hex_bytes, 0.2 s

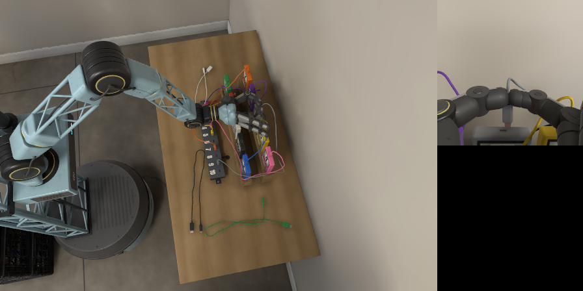R 171 1138 595, 99 -8 12, 11 -4 -99, 0, tips 0 -14 158, 30 107 171, 0 7 160, -30 111 168. Base. Camera 1420, 0 94 35, 100 0 0

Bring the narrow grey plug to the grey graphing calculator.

7CF86A8AE7117F47A5FFF8008008008008008008008008008007ED817800800800
